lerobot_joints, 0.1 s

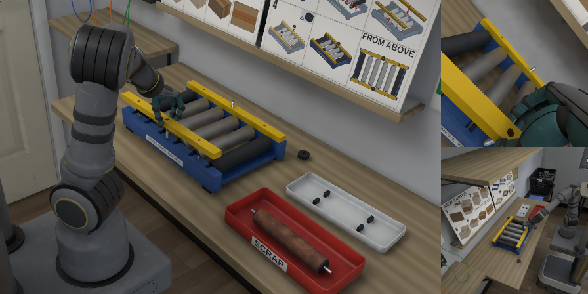R joints 62 9 106 125 -55 43 81, 395 207 112, 0 -2 -100, 100 -3 0, 20, tips 12 22 105, 17 54 105, 3 54 105. Torso joints 455. Base. Camera -259 -650 766, 58 59 -56, 74 -68 5
{"j1.pos": 62.0, "j2.pos": 9.2, "j3.pos": 106.4, "j4.pos": 124.9, "j5.pos": -55.4, "j6.pos": 43.1, "j7.pos": 81.1, "grip.pos": 24, "thumb_x.pos": 12.4, "thumb_y.pos": 21.9, "thumb_z.pos": 104.6, "index_x.pos": 17.4, "index_y.pos": 53.8, "index_z.pos": 105.3, "middle_x.pos": 3.1, "middle_y.pos": 54.4, "middle_z.pos": 104.8, "t1.pos": 455.1, "forward.pos": 0.0, "left.pos": 0.0, "turn_left.pos": 0.0}

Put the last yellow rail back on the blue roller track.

{"j1.pos": 62.0, "j2.pos": 9.9, "j3.pos": 105.7, "j4.pos": 125.3, "j5.pos": -55.0, "j6.pos": 42.1, "j7.pos": 80.7, "grip.pos": 6, "thumb_x.pos": 13.8, "thumb_y.pos": 32.9, "thumb_z.pos": 101.3, "index_x.pos": 17.1, "index_y.pos": 46.2, "index_z.pos": 103.2, "middle_x.pos": 3.4, "middle_y.pos": 51.3, "middle_z.pos": 103.9, "t1.pos": 455.1, "forward.pos": 0.1, "left.pos": 0.1, "turn_left.pos": 0.0}
